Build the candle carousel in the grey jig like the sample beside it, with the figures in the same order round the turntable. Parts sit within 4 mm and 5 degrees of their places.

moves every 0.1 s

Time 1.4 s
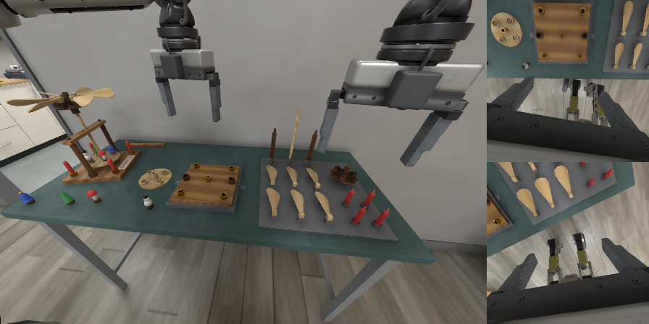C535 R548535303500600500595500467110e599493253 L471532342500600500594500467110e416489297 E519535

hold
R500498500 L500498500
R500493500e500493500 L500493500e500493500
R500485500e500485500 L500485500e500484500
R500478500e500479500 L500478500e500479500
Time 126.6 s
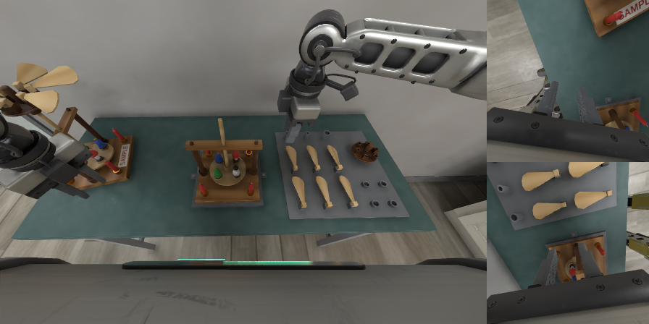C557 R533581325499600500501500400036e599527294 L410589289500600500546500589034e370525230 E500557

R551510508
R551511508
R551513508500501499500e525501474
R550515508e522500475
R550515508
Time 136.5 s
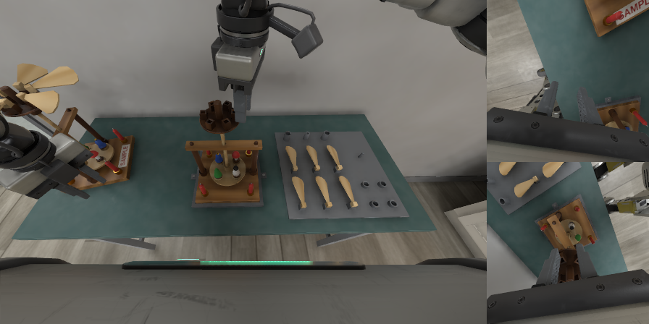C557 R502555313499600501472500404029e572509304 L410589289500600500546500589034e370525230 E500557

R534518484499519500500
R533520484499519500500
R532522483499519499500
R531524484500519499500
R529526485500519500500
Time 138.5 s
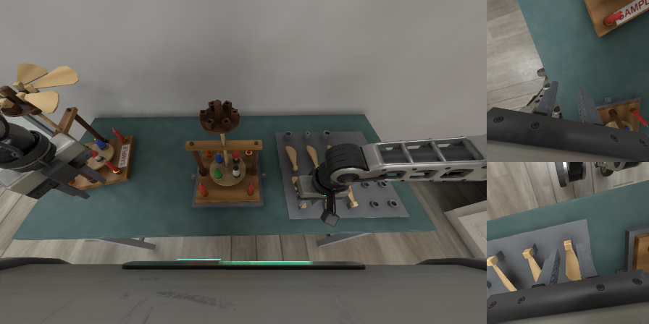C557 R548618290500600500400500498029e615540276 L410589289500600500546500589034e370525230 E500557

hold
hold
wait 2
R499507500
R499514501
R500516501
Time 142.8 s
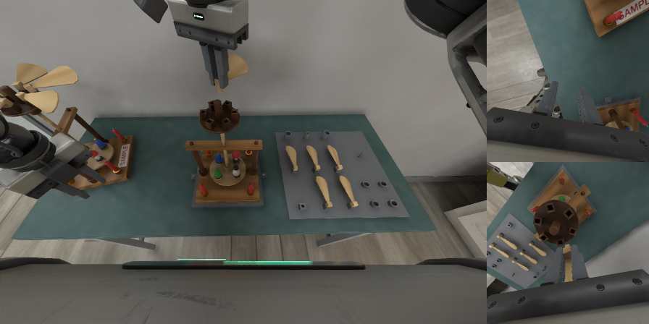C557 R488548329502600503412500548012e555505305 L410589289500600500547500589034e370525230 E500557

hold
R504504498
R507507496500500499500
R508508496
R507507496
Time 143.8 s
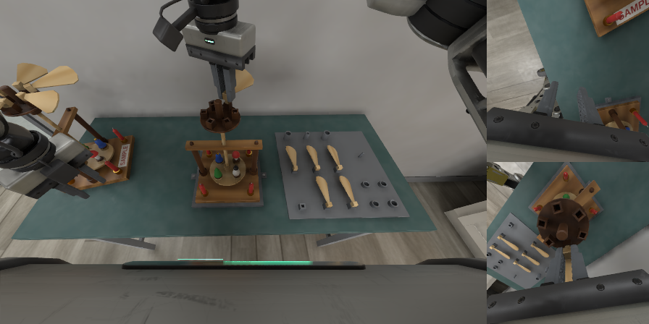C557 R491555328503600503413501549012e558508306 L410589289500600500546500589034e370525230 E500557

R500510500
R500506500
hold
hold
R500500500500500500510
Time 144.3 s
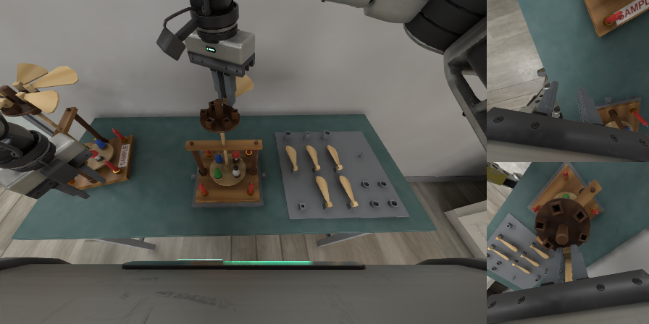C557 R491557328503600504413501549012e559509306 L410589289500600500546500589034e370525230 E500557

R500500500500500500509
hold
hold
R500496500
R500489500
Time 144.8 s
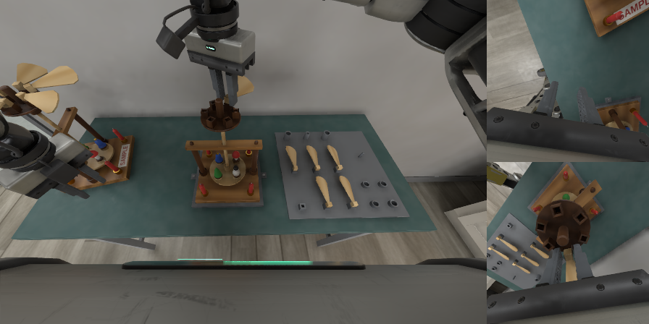C557 R491556328503600504413501549021e559509306 L410589289500600500546500589034e370525230 E500557

R502485498500499500509
R506487495
R516491489500497500500
R529495482499495501500
R539502477499493501500
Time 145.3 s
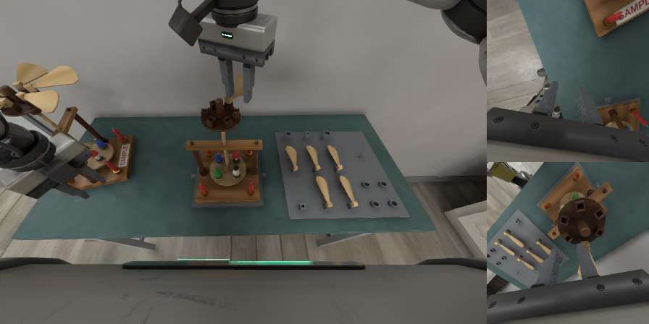C557 R500551322502600503410500544030e566506305 L410589289500600500547500589034e370525230 E500557

R544510475499493500500
R544517475499492500500
R543523476499492500500
R542527478499492500500
R542530480499493499500
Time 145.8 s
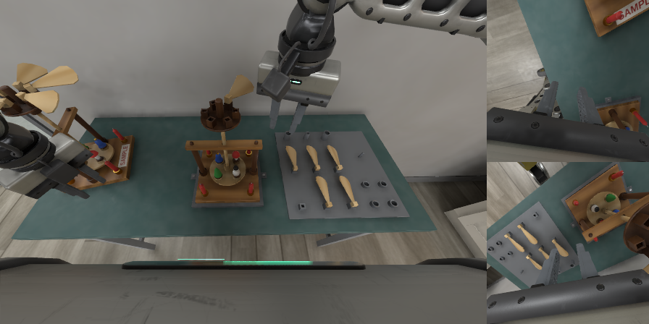C557 R523562309501600503405500530030e591513298 L410589289500600500546500589034e370525230 E500557

R540532480498493499500
R539533481498493500500
R538535483499493500500
R537536483500493500500
R535537484500493500500
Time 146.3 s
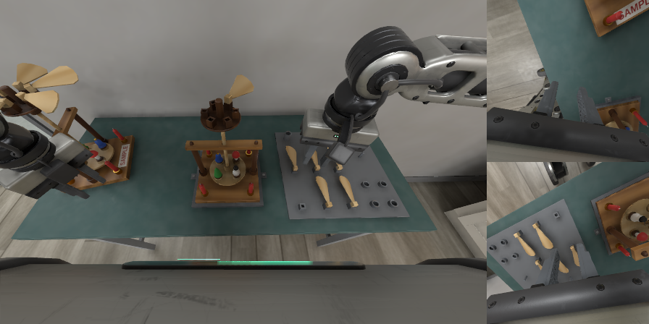C557 R543580300501600502402501518030e611524283 L410589289500600500546500589034e370525230 E500557

R534539485499493500500
R533541486499493500500
R532542487499493500500e520510465
R530543488500493500500e516507468
R528543490500493500500
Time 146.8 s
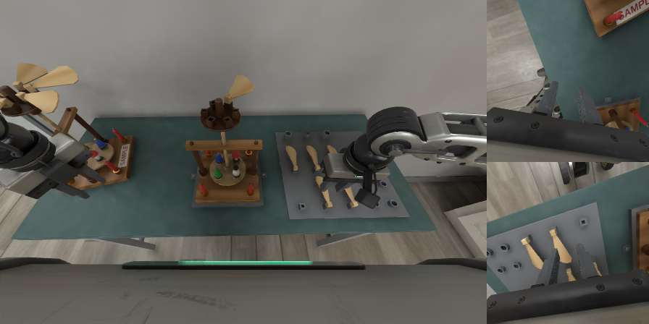C557 R560603293500600501400500505030e623531264 L410589289500600500546500589034e370525230 E500557

R524541491500494500500
R519537494500495500500
R512529496500497500500
R506519499
R502510500500500500500
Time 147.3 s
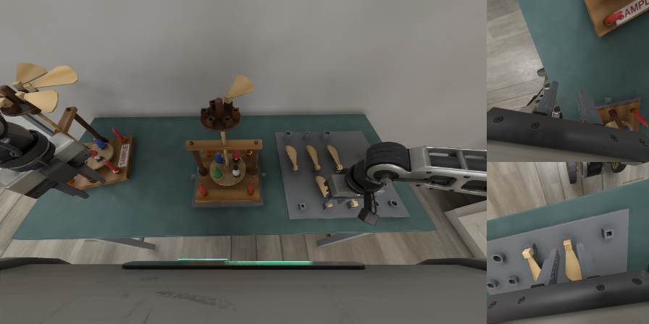C557 R568618290500600500400500498030e625534258 L410589289500600500546500589034e370525230 E500557

R500504500
hold
hold
R500507500
R500513500
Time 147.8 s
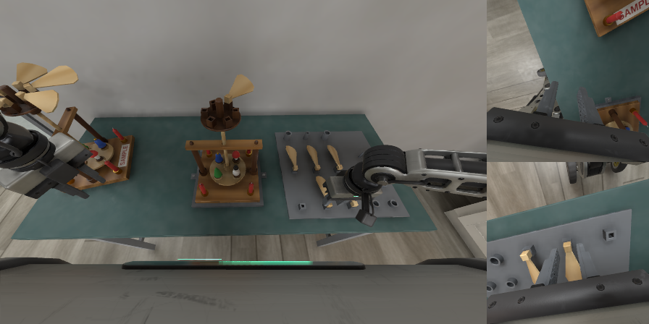C557 R568621290500600500400500498030e625535258 L410589289500600500546500589034e370525230 E500557

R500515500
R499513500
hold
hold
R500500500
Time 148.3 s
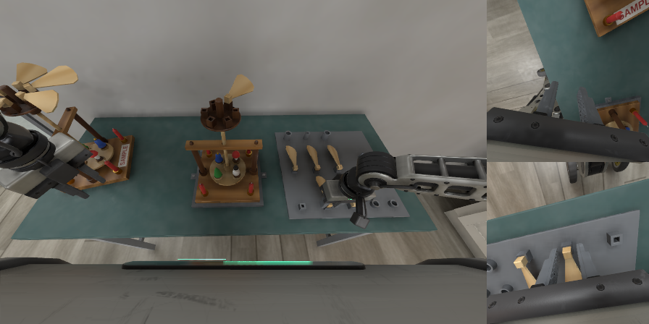C557 R567625290500600500400500499030e624537260 L410589289500600500546500589034e370525230 E500557

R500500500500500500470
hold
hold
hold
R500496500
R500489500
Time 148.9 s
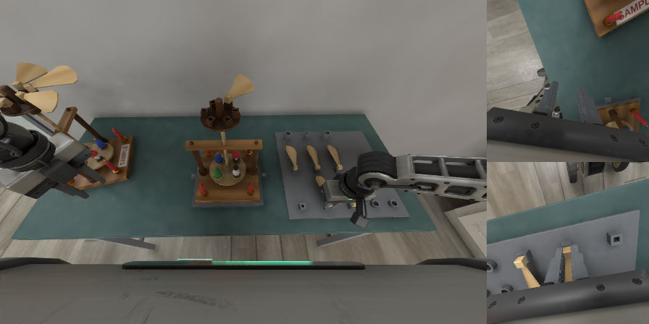C557 R567624290500600500400500499012e624537260 L410589289500600500546500589034e370525230 E500557

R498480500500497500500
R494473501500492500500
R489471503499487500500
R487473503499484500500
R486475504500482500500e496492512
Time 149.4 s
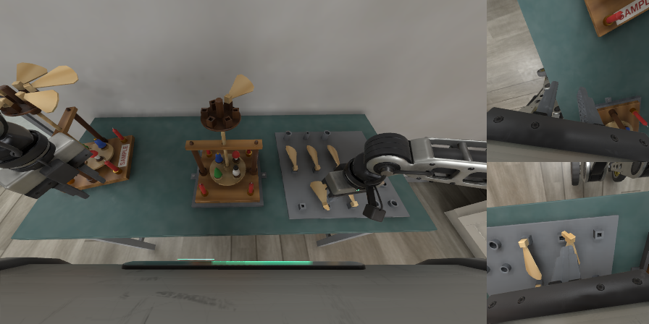C557 R563611291500600500402500482000e625534260 L410589289500600500546500589034e370525230 E500557

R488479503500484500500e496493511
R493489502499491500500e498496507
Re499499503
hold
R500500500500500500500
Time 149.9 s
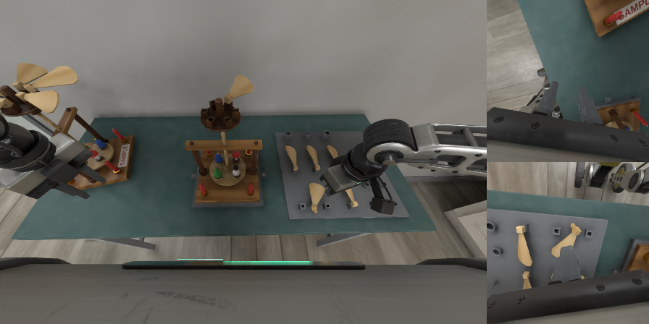C557 R560606292500600499406500467000e623532263 L410589289500600500546500589034e370525230 E500557

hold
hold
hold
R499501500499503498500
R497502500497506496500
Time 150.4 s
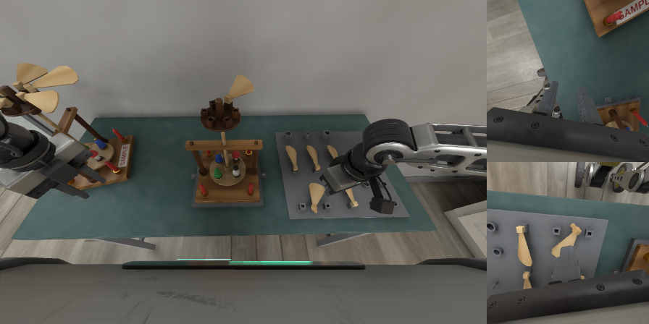C557 R560606292501600499405501469000e623532264 L410589289500600500547500589034e370525230 E500557

R495504501495509494500
R494505501494512492500
R493505501493513490500
R493505501493513490500
R493505501494514490500
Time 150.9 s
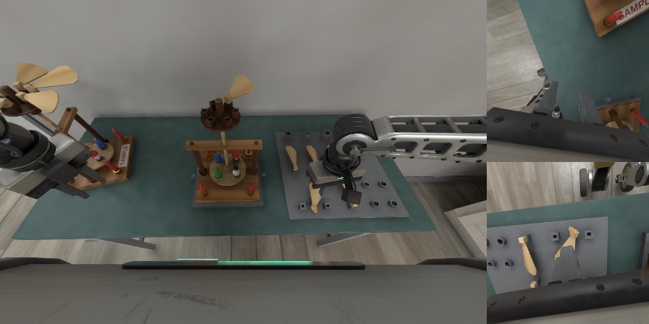C557 R557608292514598486402513488000e615535277 L410589289500600500546500589034e370525230 E500557

R494505501495514489520
R494505501495513488500
R493505501495512488500
R493504501496512488500
R493504501497512488500
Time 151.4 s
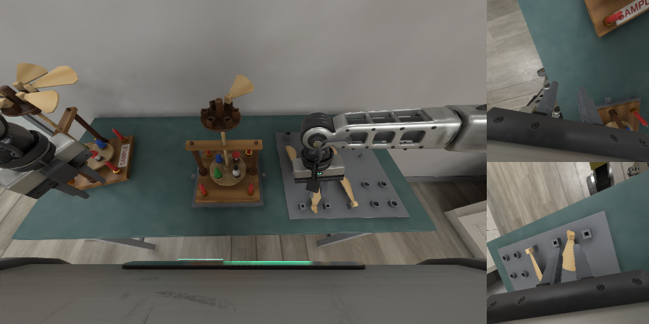C557 R553611293530591472406533510020e603540289 L410589289500600500546500589034e370525230 E500557

R493504501497512488500
R494505500497512488500
R496506499498509490500
R498507498499506492500
R501508497499503496500
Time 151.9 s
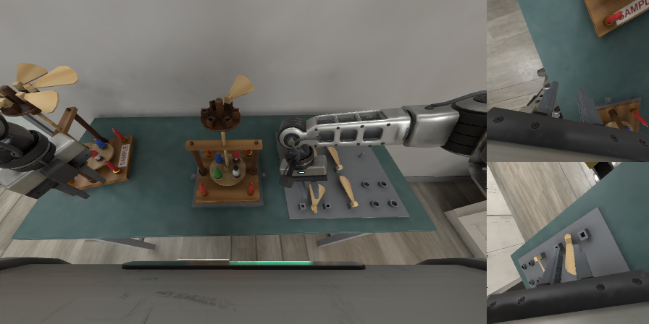C557 R551614293541583462418552524020e594544295 L410589289500600500546500589034e370525230 E500557

R503508497
R503505498500501500500
hold
R500500500500500500500
R500500500
R501501500
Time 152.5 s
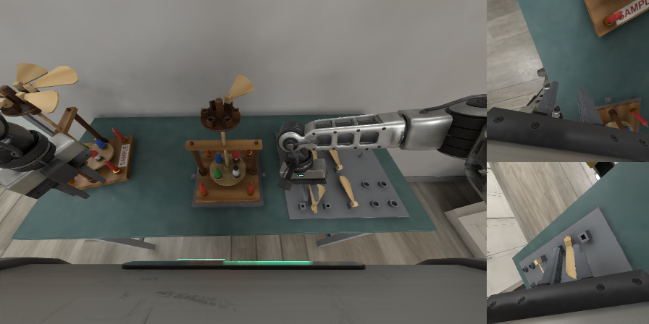C557 R552616292541582460419553525020e594545294 L410589289500600500546500589034e370525230 E500557

R503505498
R505511495
R508517492
R510520490
R509516492e504503496
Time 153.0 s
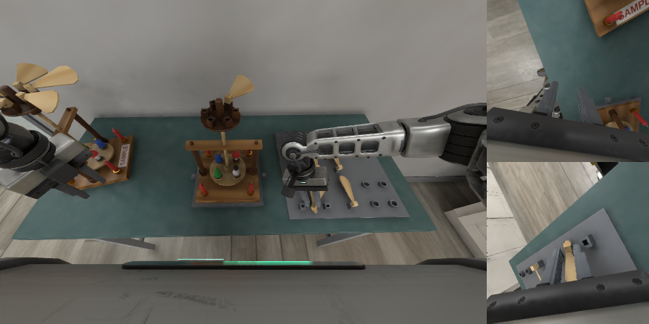C557 R555622289541582460419553525020e595548292 L410589289500600500546500589034e370525230 E500557

R506511494
R502505498
R500502499
hold
R500500500
R500500500500500500480
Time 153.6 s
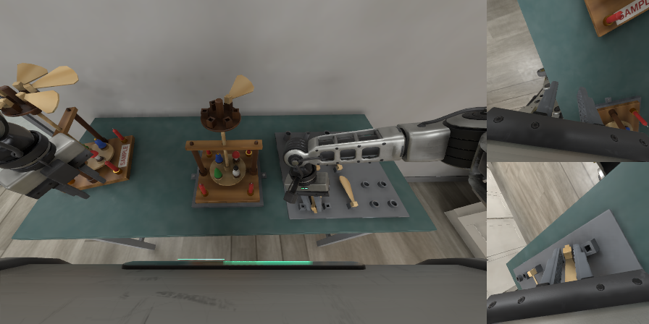C557 R556626287541582461419553525020e596548292 L410589289500600500546500589034e370525230 E500557

hold
hold
hold
R500499500
R500493500
R500485500
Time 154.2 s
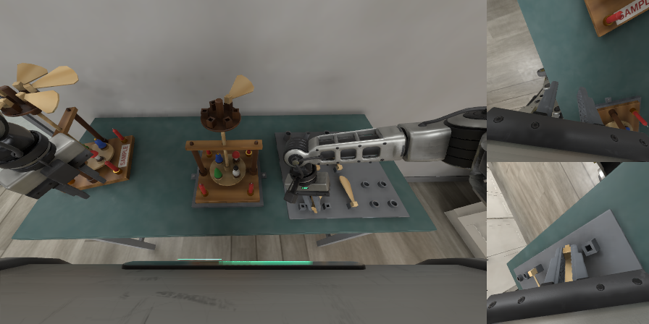C557 R556624287541582461419553525012e596548292 L410589289500600500547500589034e370525230 E500557

R497477501499496502500
R495473502497492505500
R492474503496488508500
R490477503495485509500
R489479503495484509500
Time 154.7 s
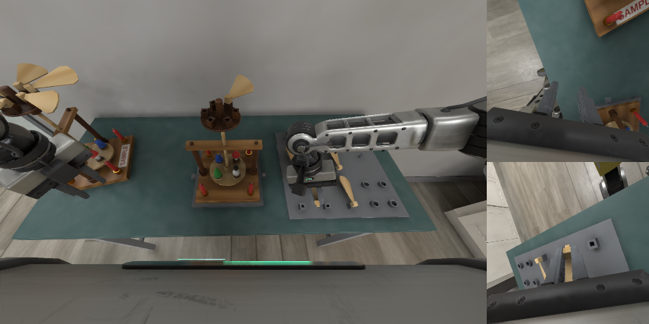C557 R553612288539584463411545508012e598542292 L410589289500600500546500589034e370525230 E500557

R489480504495484509500
R490481504495484509500
R490480504496484509500
R490480503496484509500
R489480503496484509500
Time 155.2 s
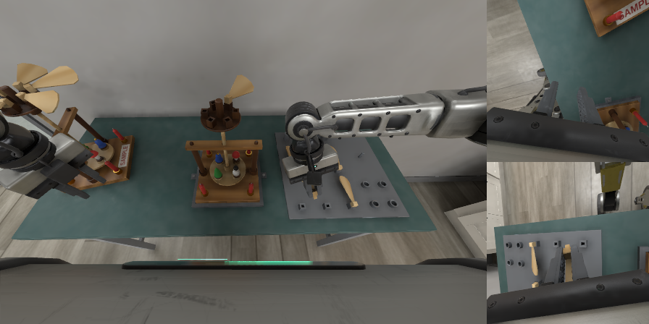C557 R548601290535588467407529478012e597537294 L410589289500600500546500589034e370525230 E500557

R489481503496484509500e495480506
R489480504496483508500e495476507
R489480504497483508500
R489481504497484508500
R489481504497484508500
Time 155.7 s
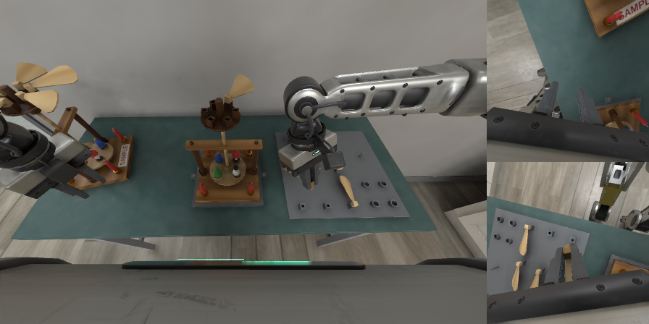C557 R542590292530591472415512449012e595528296 L410589289500600500547500589034e370525230 E500557

R489481504497483508500
R488481504497483508500e495489504
R488481504497483507500e493480504
R487482505497483507500e493483504
R487483505498482507500e494488503
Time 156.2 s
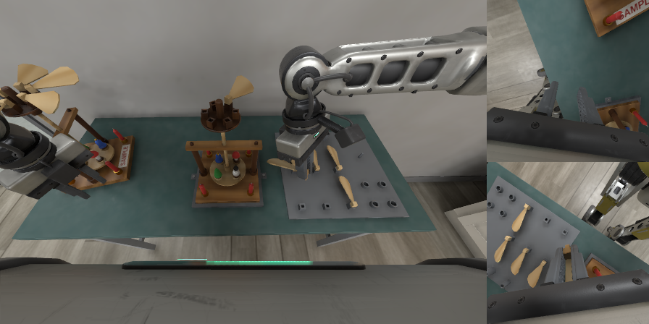C557 R535581295526593476435498424012e592522298 L410589289500600500546500589034e370525230 E500557

R487482504498482507500
R487482504498483507500
R486483505498483507500
R486483505498482507500e491488503
R485483505499482506500e489482503
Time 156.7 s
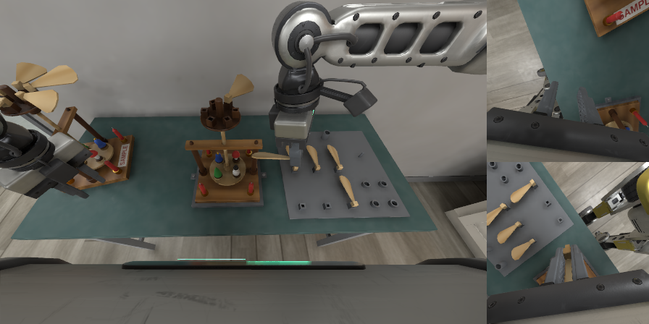C557 R528571297521596480464489407012e588517300 L410589289500600500546500589034e370525230 E500557

R485484505499482506500e489486503
R484485505499482506500e489491503
R484485506499483506500
R483486506500482506500
R482486506500482506500
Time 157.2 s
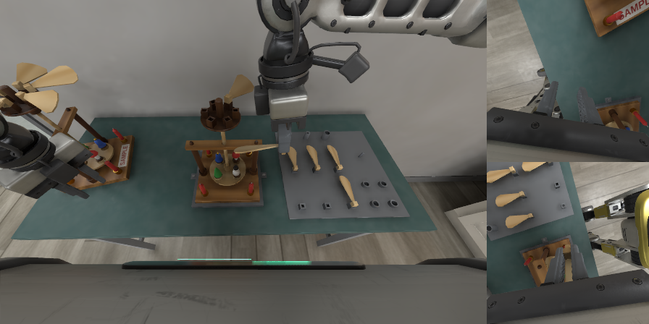C557 R520562300516598485498485401012e583511302 L410589289500600500546500589034e370525230 E500557

R481487506500482505500e486493504
R481488507500482505500e485486502
R481488507500482505500e486486501
R481488506500482505500
R481489506501482505500
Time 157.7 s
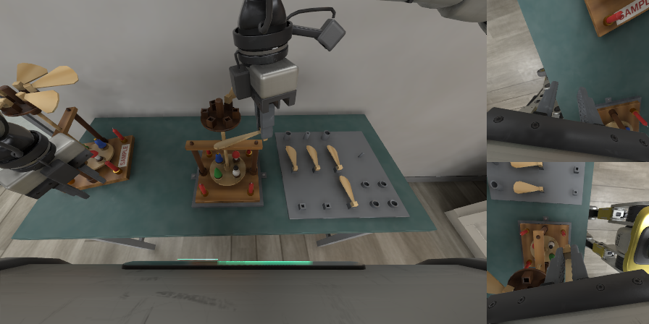C557 R509556303511599490532486406012e575507303 L410589289500600500546500589034e370525230 E500557

R481490506501481505500
R480490506501481504500
R480490506501482504500
R480491506502482504500
R479491506502481504500
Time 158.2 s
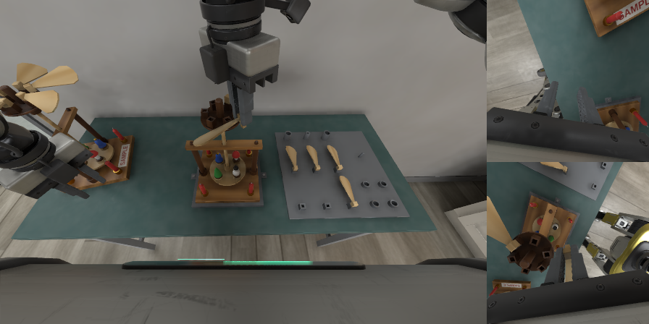C557 R499550307506600495563492422012e567506305 L410589289500600500547500589034e370525230 E500557

R479492506502481503500
R479492506502482503500
R480492506502483503500
R482494506502484503500
R487500504501489502500
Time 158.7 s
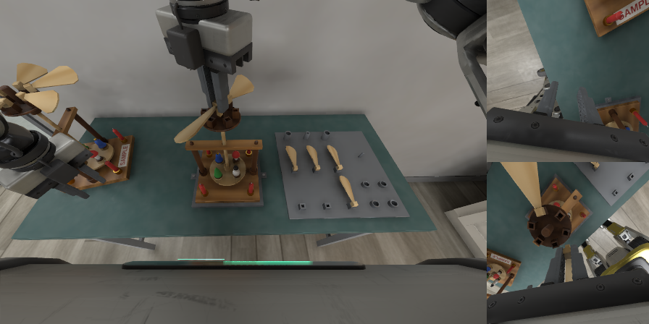C557 R488546310502600500585498447012e558505305 L410589289500600500546500589034e370525230 E500557

R493505502501494501500
hold
hold
R500500500
hold
R500500500499500500500
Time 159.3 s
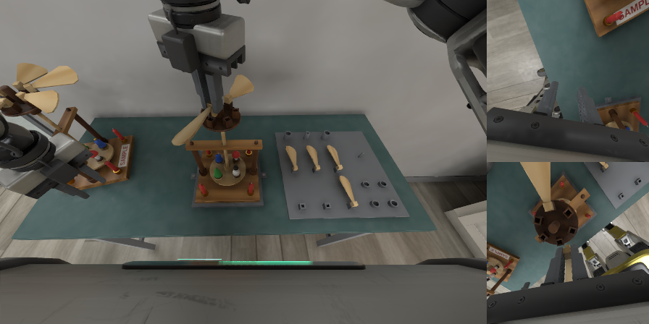C557 R486548311501600501587499451012e557506306 L410589289500600500546500589034e370525230 E500557

R498501501498500501500
R497503503497500502500
R495505506495500502500
R494505508494500502500
R494504506495500502500
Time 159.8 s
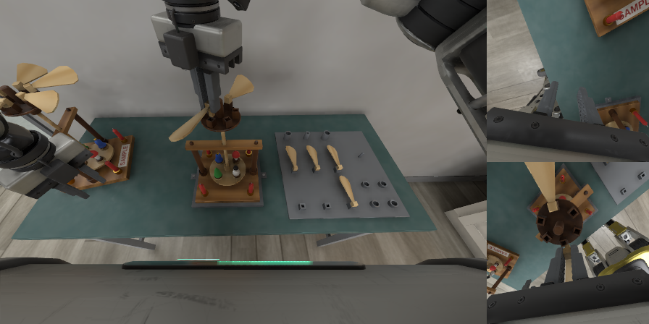C557 R484549313498600493587498451012e555509306 L410589289500600500546500589034e370525230 E500557

R496503503
R498503501499500501500
R500505500
R500507500
R500509500
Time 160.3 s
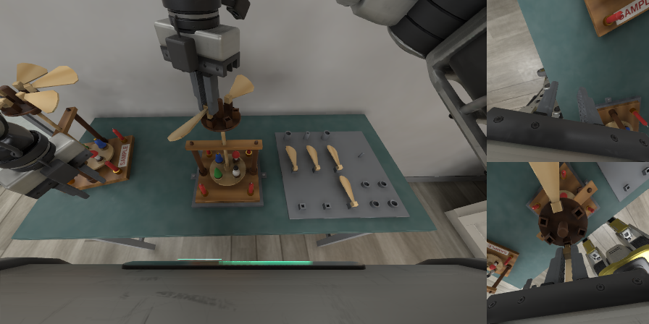C557 R483552313497600491587498452012e555511307 L410589289500600500546500589034e370525230 E500557

R500511499502500500500
R499511497503500499500
R499509497503500499500
R499506498503500499500
hold
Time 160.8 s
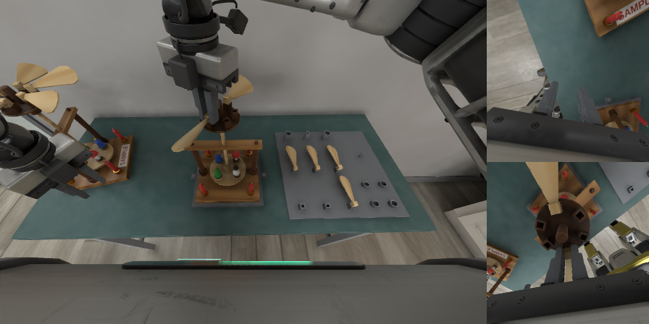C557 R483557313498600495587500451012e555512307 L410589289500600500546500589034e370525230 E500557

hold
hold
R500500500500500500510
R500500500500500500509
hold
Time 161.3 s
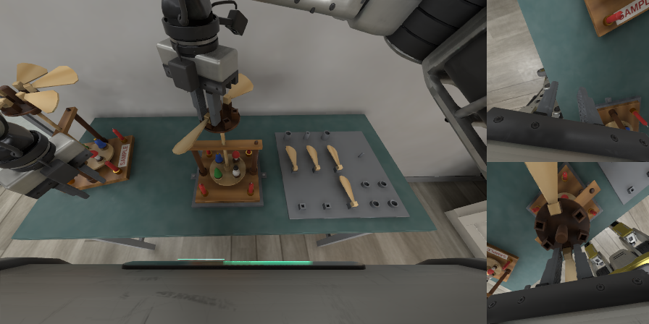C557 R483557312498600496587500451021e555512307 L410589289500600500546500589034e370525230 E500557

hold
R500496500
R500489500
R505486499500499500509
R514488498500498500500
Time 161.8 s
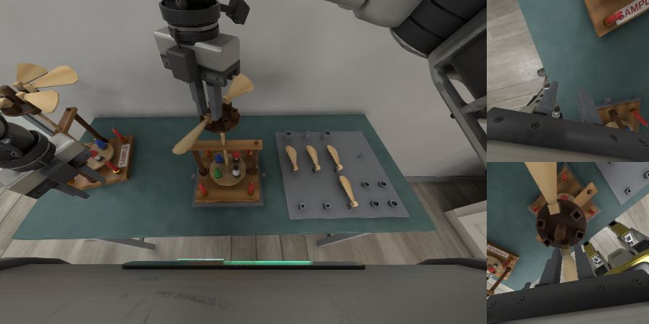C557 R485553312498600496588500452030e556510307 L410589289500600500546500589034e370525230 E500557

R528493495500497500500
R542498492500496500500
R550502489500494500500
R553505489501493500500e553505489
R554509489501493500500e553505484
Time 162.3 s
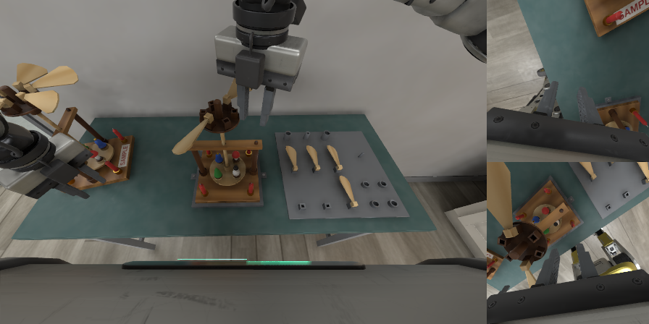C557 R508553307498600497592501461030e577512304 L410589289500600500546500589034e370525230 E500557

R554512489500494499500e552510481
R552516489500494499500
R550521490500493500500
R548526491500493500500
R546530492500493499500
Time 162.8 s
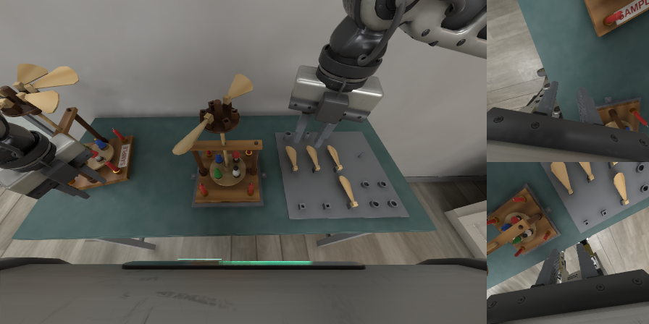C557 R535564302498600498596501472030e603520290 L410589289500600500546500589034e370525230 E500557

R543533492500494499500
R541536492501494499500
R541537492501494499500
R540537491500494500500
R539537491500494500500
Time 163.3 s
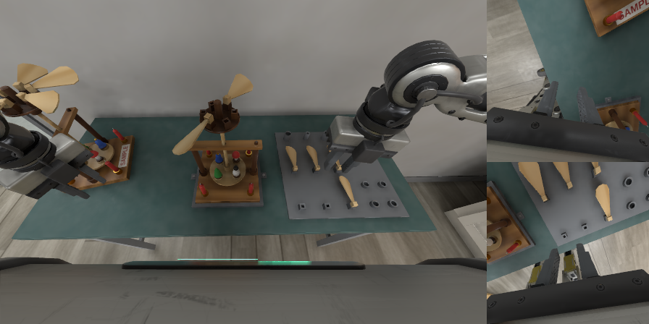C557 R557583297499600498599501483030e621529269 L410589289500600500546500589034e370525230 E500557

R539538492501494499500
R538539492501493499500
R538539491501493500500
R538539491501494500500
R538539491501494500500
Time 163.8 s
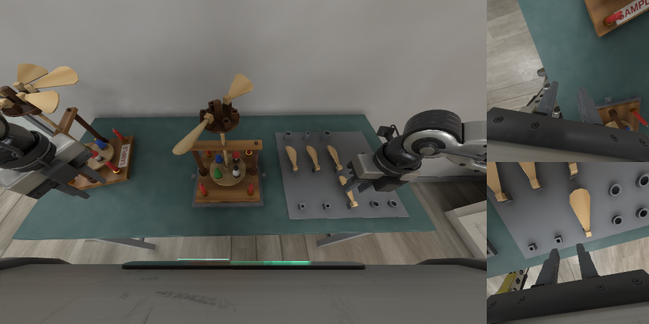C557 R577604293499600500600501495030e629530248 L410589289500600500546500589034e370525230 E500557

R533537492500495499500
R527533493500496499500
R518526496501497500500
R509518498
R503510499
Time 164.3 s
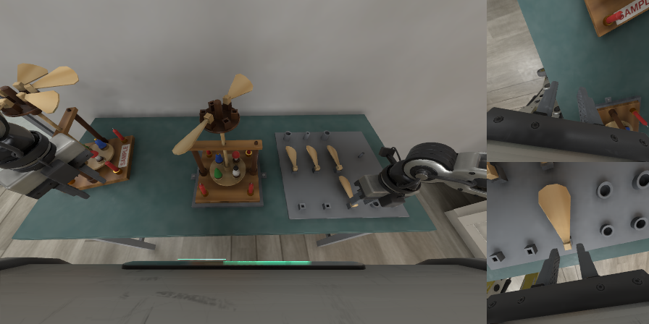C557 R588618290500600500600500501030e629530241 L410589289500600500546500589034e370525230 E500557

R500504500
hold
hold
hold
R500507501
R499514501500499500500
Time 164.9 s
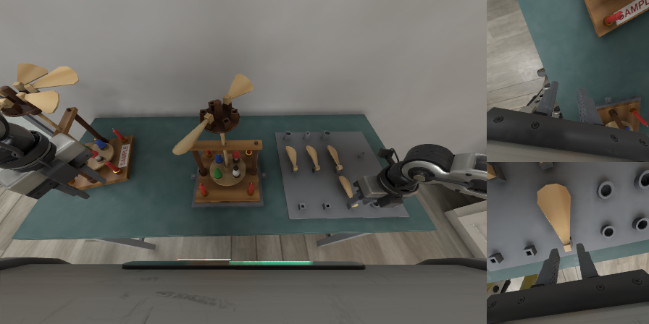C557 R588620290500600500600500501030e629531242 L410589289500600500546500589034e370525230 E500557

R500515501
R500512501
R500507500
hold
R500500500500500499500
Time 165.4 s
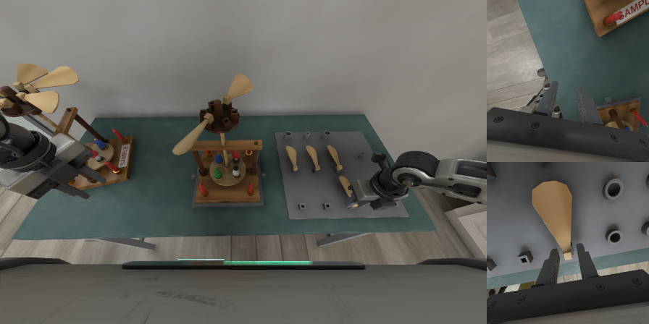C557 R587625291500600500600500502030e629533245 L410589289500600500547500589034e370525230 E500557

R500500500500500499470
hold
hold
hold
R500498500
R500492500
